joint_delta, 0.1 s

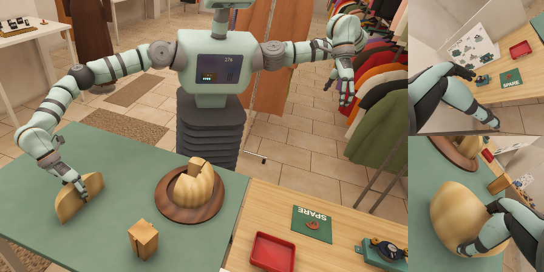R joints 36 78 -42 60 -74 77 77, 465 -521 63, 0 0 -100, 57 82 0, 62, tips 13 3 104, 17 79 107, 3 77 105. L joints 78 95 -38 122 122 -102 83, 423 296 379, 0 0 -100, -100 0 0, 81, tips 13 10 103, 18 -89 104, 3 -90 105. Torso joints 291. Base. Camera 1056 -240 721, -78 16 -60, 15 99 8

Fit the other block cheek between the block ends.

R499498500498500498498497t500505500i500508498m500495500 B500500500
